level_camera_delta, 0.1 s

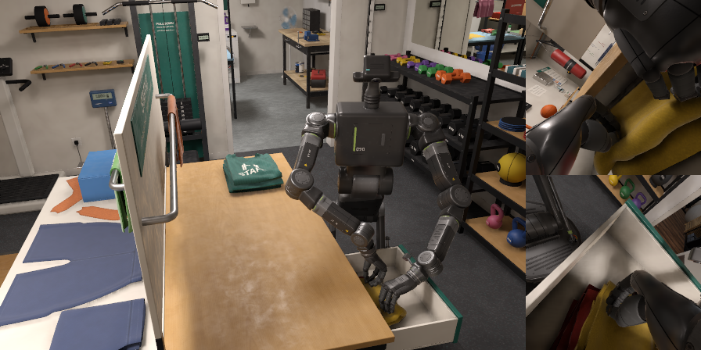R 377 1126 1312, -29 95 -15, 93 31 17, 0, tips 15 41 123, 21 54 125, 4 53 125, -13 49 122, -28 51 109. L 405 1118 1158, -29 93 -24, 92 34 21, 0, tips 15 -39 124, 21 -54 125, 4 -54 125, -13 -49 122, -27 -51 109. Base. Camera 1837, -2 44 90, 100 3 0

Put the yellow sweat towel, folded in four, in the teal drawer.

R490500497499500503500t500499500i500500500m500500500r500501500l500500500 L490500498499500503500t500499500i500500500m500500500r500499500l500499500
